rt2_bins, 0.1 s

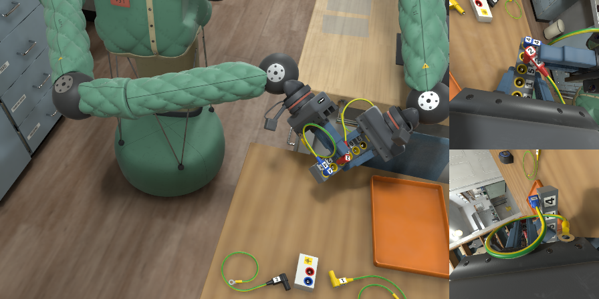R 706 595 193, 56 68 -47, -33 -33 -88, 12. L 686 611 147, 23 -72 -66, -62 -63 47, 40. Camera 1282 418 868, -63 -7 -77, -11 99 0

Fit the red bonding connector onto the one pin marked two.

0 129 126 127 129 130 132 254 128 128 128 128 128 128 186
